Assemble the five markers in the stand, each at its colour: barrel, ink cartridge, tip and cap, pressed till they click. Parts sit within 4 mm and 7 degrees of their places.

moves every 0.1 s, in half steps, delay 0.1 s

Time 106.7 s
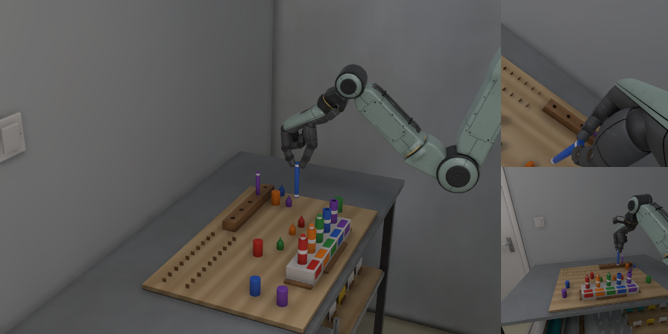C523 R534668659499600501409499541000t519543648i522569650m508554576r486552567e630662636

R568474436
R564478442
R548492454
R531508471
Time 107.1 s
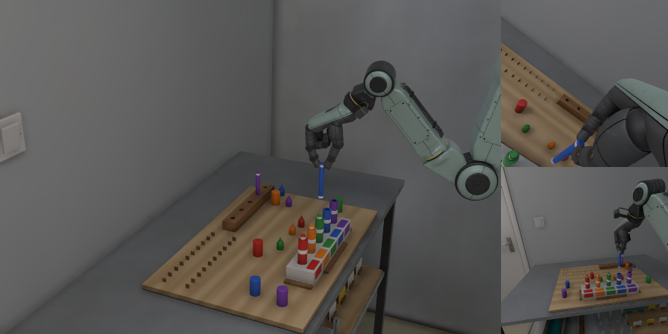C523 R548663646499600501409499541000t519543648i522569650m508554576r486552567e639665631

R516516485
R504516496
hold
hold
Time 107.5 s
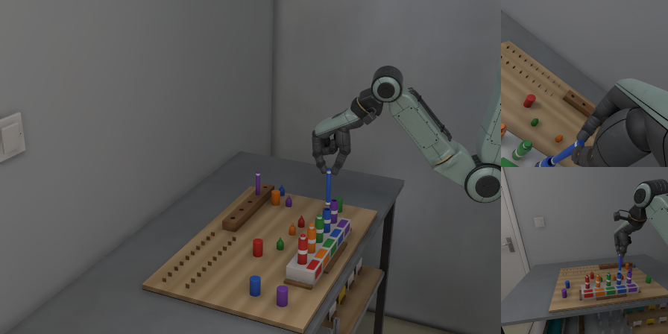C523 R551666643500600500409500541000t519543648i522569650m508554576r486552567e644666630

hold
R498508500
R496516498
R498518498
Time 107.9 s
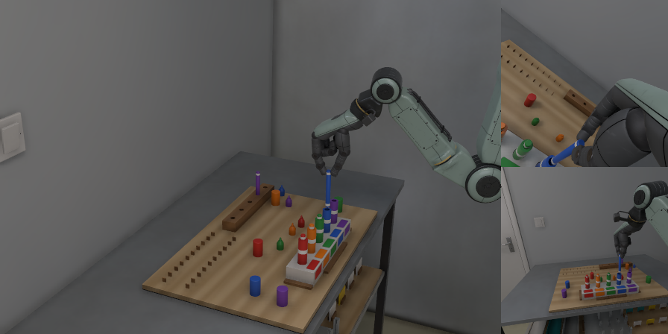C523 R551667643500600500409500541000t519543648i522569650m508554576r486552567e644666630

R500514500
R500508500
hold
hold
